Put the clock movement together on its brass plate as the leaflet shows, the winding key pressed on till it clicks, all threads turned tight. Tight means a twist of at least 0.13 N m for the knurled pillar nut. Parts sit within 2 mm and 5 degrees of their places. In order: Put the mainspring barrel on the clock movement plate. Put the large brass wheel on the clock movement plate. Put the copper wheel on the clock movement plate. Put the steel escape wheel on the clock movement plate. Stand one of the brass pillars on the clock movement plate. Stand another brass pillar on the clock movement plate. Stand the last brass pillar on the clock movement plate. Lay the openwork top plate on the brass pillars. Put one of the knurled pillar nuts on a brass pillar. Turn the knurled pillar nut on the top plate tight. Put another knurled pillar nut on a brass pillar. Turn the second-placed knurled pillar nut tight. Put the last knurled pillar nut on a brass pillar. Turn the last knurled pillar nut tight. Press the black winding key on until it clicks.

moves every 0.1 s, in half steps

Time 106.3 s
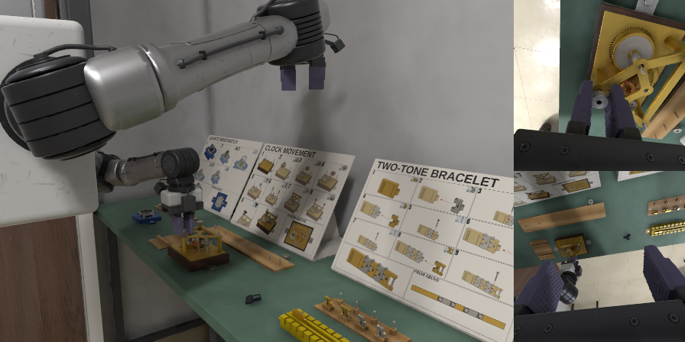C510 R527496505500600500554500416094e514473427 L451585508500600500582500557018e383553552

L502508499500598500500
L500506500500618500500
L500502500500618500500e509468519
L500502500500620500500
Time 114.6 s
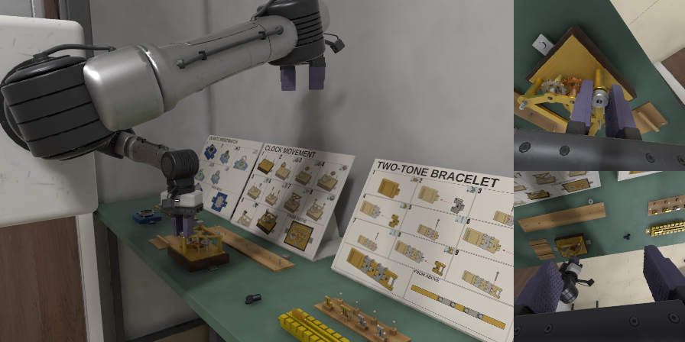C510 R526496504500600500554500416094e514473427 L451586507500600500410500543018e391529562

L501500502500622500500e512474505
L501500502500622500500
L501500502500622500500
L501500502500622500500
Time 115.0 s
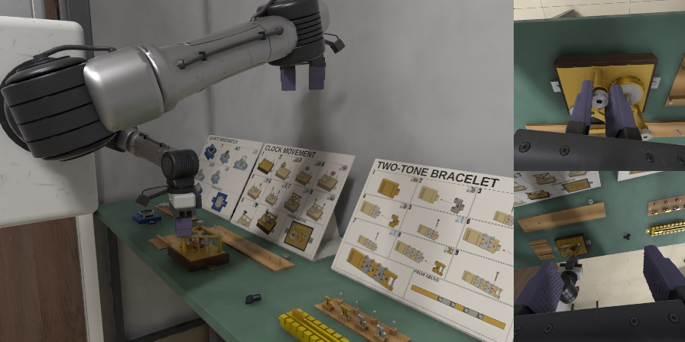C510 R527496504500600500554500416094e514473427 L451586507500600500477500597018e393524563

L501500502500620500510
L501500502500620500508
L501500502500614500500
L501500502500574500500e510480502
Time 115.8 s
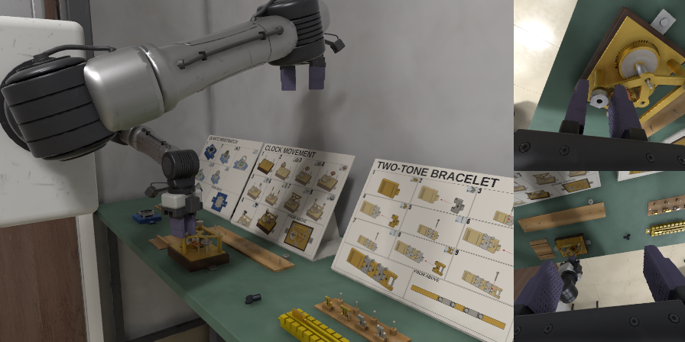C510 R527496505500600500554500416094e514473427 L451586507500600500561500580026e396518564

hold
L498500501500450500500
L500500500500400500500
L500500500500380500500
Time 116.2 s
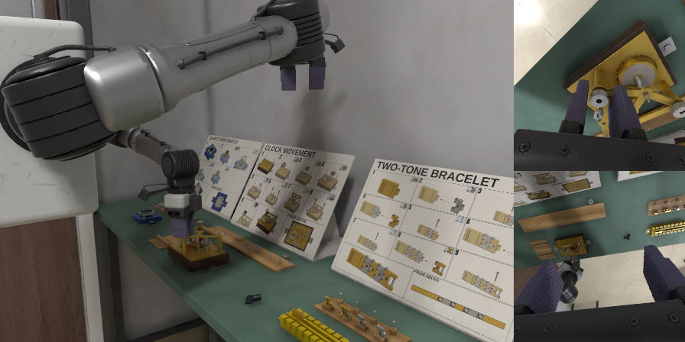C510 R527496505500600500554500416094e514473427 L451586507500600500518500598026e395520564

L500500500500380500500
L500500500500378500500
L500500500500378500500
L500500500500378500500
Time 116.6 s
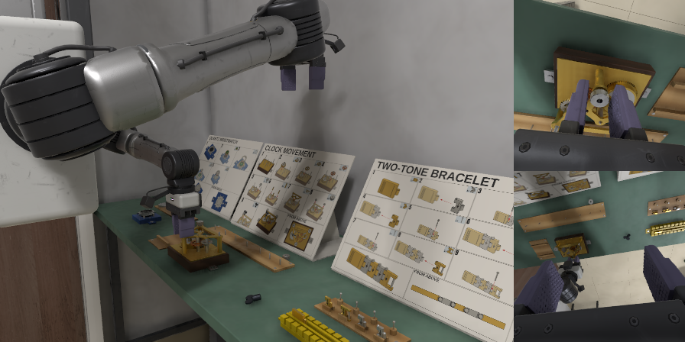C510 R527496505500600500554500416094e514473427 L451586507500600500435500576026e393526563

L500500500500378500500e493518495
L500500500500380500500
L500500500500380500500
L500502500500378500500
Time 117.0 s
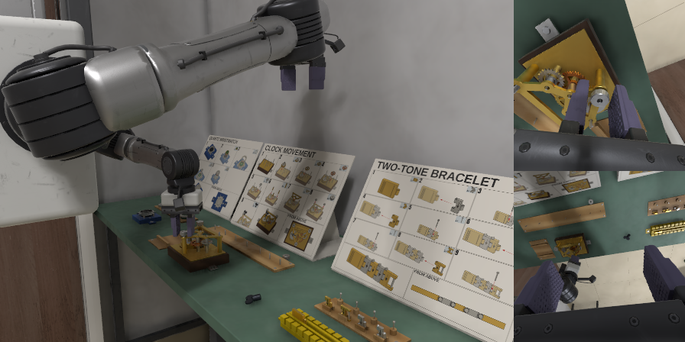C510 R527496505500600500554500416094e514473427 L451586508500600500400500497026e391530562

L500502500500378500500
L500500500500378500500e495518494
L500500500500380500500
L500500500500380500500
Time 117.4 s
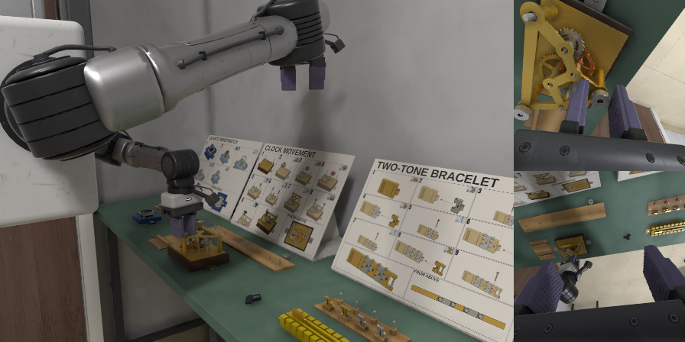C510 R527496505500600500554500416094e514473427 L451586508500600500440500420026e389534561

L500500500498378501500
L500500500500378500500
L500500500500378500500e493520492
L500500500500380500500
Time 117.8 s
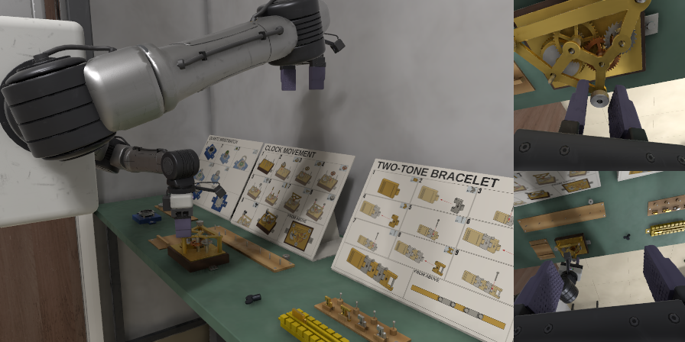C510 R527496504500600500554500416094e514473427 L451586508500600500525500403026e387539559

L500500500500380500500
L500502500500378500500
L499500498500378500500
L500500500500380500500e494522490
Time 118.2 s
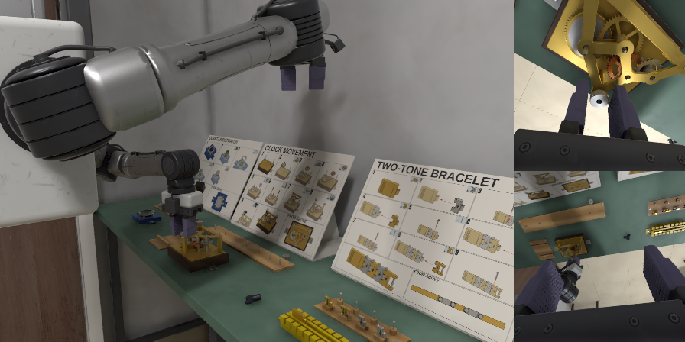C510 R527496505500600500554500416094e514473427 L451586507500600500591500459026e385545556

L500500500500380500474
L500500500500378500500
L500500500500386500500
L500502500500428500500
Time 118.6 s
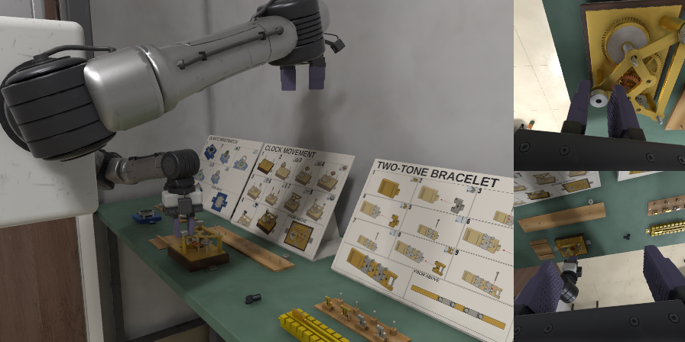C510 R527496504500600500554500416094e514473427 L451586508500600500592500540019e384551553

L500502500
hold
hold
hold
hold
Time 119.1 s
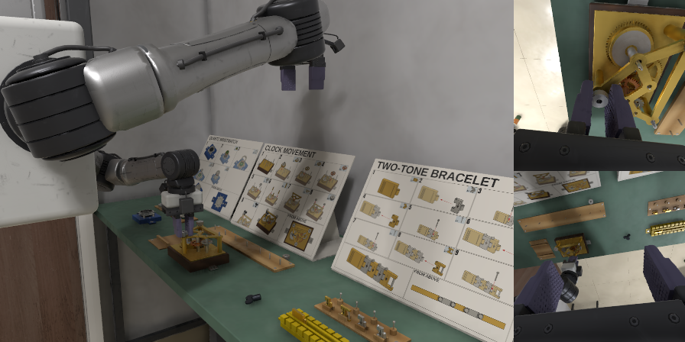C510 R527496505500600500554500416094e514473427 L451586508500600500590500544018e384552553

L500500500502550499500
L500500500502598499500e507470518
L500500500500620500500
L500500500500620500500
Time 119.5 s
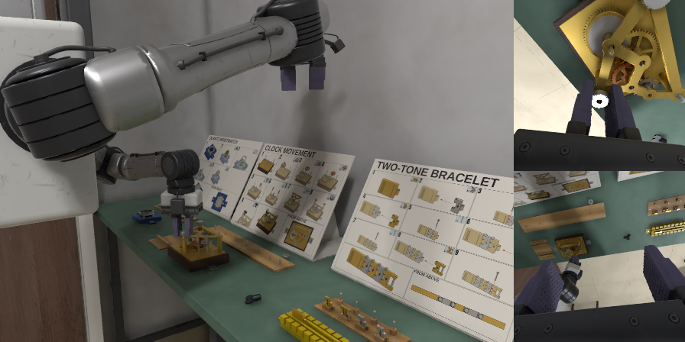C510 R527496505500600500554500416094e514473427 L451586508500600500599500488018e385547555

L500500500500622500500
L500500500500622500500
L500500500500622500500
L500500500500622500500e509468513
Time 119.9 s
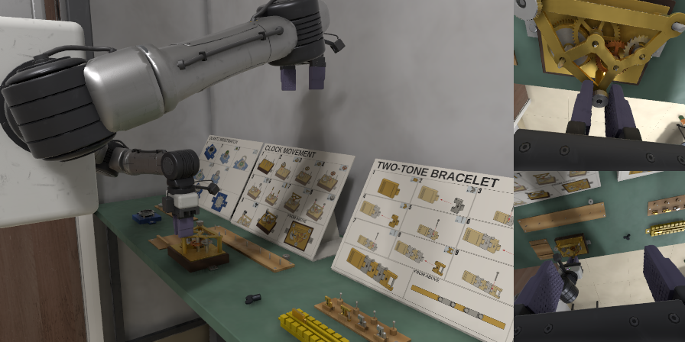C510 R527496505500600500554500416094e514473427 L451586507500600500543500410018e386542558

L500500500500622500500
L500500500500622500500
L500500500500620500500
L500500500500620500500
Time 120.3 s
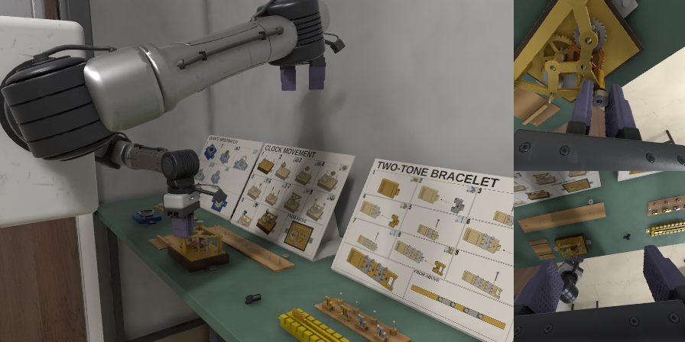C510 R527496505500600500554500416094e514473427 L451586507500600500456500410018e388536560

L500500500500622500500
L500500500500622500500
L500500500500622500500e509474508
L500500500500622500500
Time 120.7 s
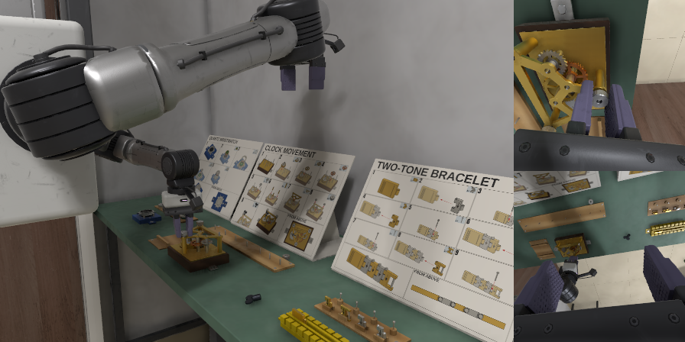C510 R527496505500600500554500416094e514473427 L451586507500600500402500478018e390532561

L501500502500622500500
L501500502500622500500
L501500502500622500500
L501500502500622500500
